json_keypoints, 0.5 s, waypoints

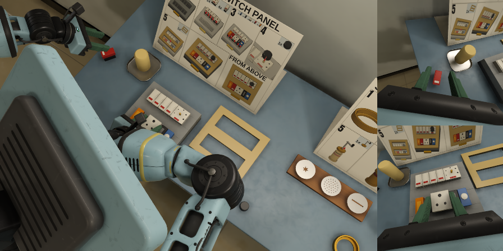R 477 61 76, 71 -3 -70, -5 -100 0, 44. L 605 347 97, 56 -35 -75, -53 -85 0, 43. Base. Camera 247 -248 1082, 27 20 -94, 58 -82 -1
{"right": {"points": [391.6, 65.0, 160.5, 478.3, 93.1, 76.0, 475.3, 28.8, 76.1]}, "left": {"points": [537.3, 389.1, 187.0, 588.2, 320.3, 97.2, 621.4, 373.6, 97.1]}, "base": [0.0, 0.0, 0.000]}

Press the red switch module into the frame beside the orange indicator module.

{"right": {"points": [391.6, 65.1, 162.9, 478.7, 100.6, 78.5, 475.0, 21.4, 78.6]}}
